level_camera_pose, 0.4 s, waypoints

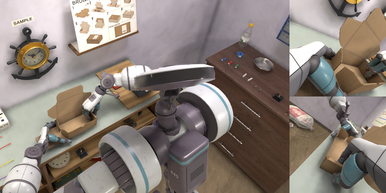R -188 1339 1015, -11 99 -9, -74 -14 -66, 2, tips 22 37 152, 27 63 152, 9 56 74. L -322 1338 898, 70 47 54, 62 0 -79, 119, tips 22 18 150, 30 -133 152, 5 -133 152. Base. Camera 1367, 8 74 67, 99 -11 0
R453835504489599491426486434002t500500500i500500500m500500500 L419834475570547554562500421119t500500500i500500500m500500500 B500500500

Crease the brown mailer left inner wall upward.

R454833503496600494425493434006t500496500i499505500m500499502 L419834475570547554561500421119t499498500i500500499
